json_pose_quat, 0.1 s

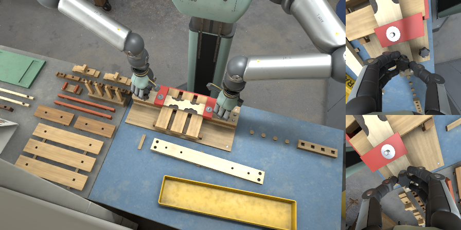R 367 -186 92, -1 0 -100, 91 -42 -1, 28, tips 0 -22 145, 23 17 145, 0 24 147, -23 18 145. L 370 161 95, 0 0 -100, -93 36 0, 28, tips 0 22 145, 23 -15 145, 0 -24 147, -23 -15 145. Base. Camera 898 126 1064, -42 -15 -90, -29 96 -3
{"right": {"position": [0.367, -0.186, 0.092], "rotation": [0.002, -0.842, -0.540, 0.003], "gripper": 0.028, "thumb": [0.000, -0.022, 0.145], "index": [0.023, 0.017, 0.145], "middle": [0.000, 0.024, 0.147], "ring": [-0.023, 0.018, 0.145]}, "left": {"position": [0.370, 0.161, 0.095], "rotation": [0.002, -0.565, 0.825, 0.000], "gripper": 0.028, "thumb": [0.000, 0.022, 0.145], "index": [0.023, -0.015, 0.145], "middle": [0.000, -0.024, 0.147], "ring": [-0.023, -0.015, 0.145]}, "base": [0.000, 0.000, 0.000]}

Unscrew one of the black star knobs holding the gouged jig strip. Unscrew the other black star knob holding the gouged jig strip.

{"right": {"position": [0.368, -0.186, 0.093], "rotation": [0.002, -0.812, -0.583, 0.003], "gripper": 0.013, "thumb": [0.000, -0.014, 0.142], "middle": [0.000, 0.015, 0.145]}, "left": {"position": [0.371, 0.160, 0.095], "rotation": [0.002, -0.609, 0.793, 0.002], "gripper": 0.014, "thumb": [0.000, 0.014, 0.142], "index": [0.023, -0.016, 0.146], "middle": [0.000, -0.017, 0.145], "ring": [-0.023, -0.016, 0.145]}}
